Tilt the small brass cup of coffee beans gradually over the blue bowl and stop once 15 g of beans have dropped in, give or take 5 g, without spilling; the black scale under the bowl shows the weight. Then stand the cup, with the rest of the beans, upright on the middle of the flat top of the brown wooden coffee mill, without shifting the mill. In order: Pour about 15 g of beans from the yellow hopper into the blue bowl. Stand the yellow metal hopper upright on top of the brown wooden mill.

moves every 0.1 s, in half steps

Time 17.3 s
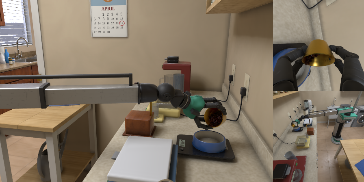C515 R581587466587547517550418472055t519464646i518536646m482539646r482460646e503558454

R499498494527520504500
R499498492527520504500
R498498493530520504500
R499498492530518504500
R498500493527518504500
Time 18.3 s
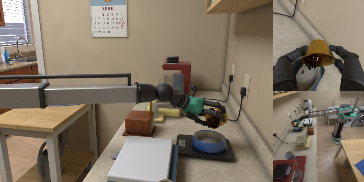C515 R581586462588546511538445426055t519465646i518536646m482539646r482460646e502558454

hold
R500500500500500500500
hold
hold
hold
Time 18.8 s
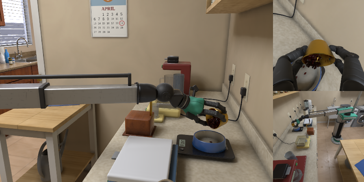C515 R581587462588546511538446425055t519465646i518536646m482539646r482460646e502558454

hold
hold
R498500499512506502500
R500502497520512504500
R499504494522514505500
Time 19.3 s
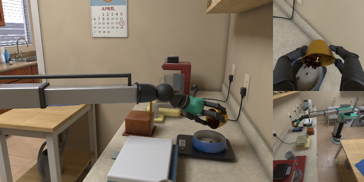C515 R581587462588547511535452420055t519465646i518536646m482539646r482460646e502558454

R500504497521512506500
R500502497513508503500
hold
hold
hold
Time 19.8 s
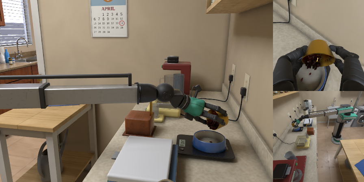C515 R581587461587548510531461413055t519465646i518536646m482539646r482460646e502558453

hold
hold
hold
hold
hold
